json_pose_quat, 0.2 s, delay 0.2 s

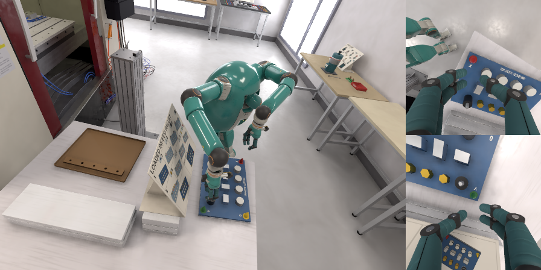R 391 -643 177, 1 1 -100, 87 -49 0, 22, tips 0 -20 146, 12 19 147, -12 19 146. L 324 -242 173, -1 0 -100, 87 -48 -1, 22, tips 0 20 146, 12 -20 147, -12 -19 147. Base. Camera 645 -1105 969, -45 59 -67, 70 70 15
{"right": {"position": [0.391, -0.643, 0.177], "rotation": [0.004, -0.862, -0.507, -0.006], "gripper": 0.022, "thumb": [0.000, -0.020, 0.146], "index": [0.012, 0.019, 0.147], "middle": [-0.012, 0.019, 0.146]}, "left": {"position": [0.324, -0.242, 0.173], "rotation": [0.005, -0.861, -0.508, 0.004], "gripper": 0.022, "thumb": [0.000, 0.020, 0.146], "index": [0.012, -0.020, 0.147], "middle": [-0.012, -0.019, 0.147]}, "base": [0.000, 0.000, 0.000]}

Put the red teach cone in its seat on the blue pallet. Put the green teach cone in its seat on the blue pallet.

{"right": {"position": [0.391, -0.643, 0.180], "rotation": [0.005, -0.862, -0.507, -0.005], "thumb": [0.000, -0.020, 0.145]}, "left": {"position": [0.324, -0.243, 0.176], "index": [0.012, -0.019, 0.147]}}
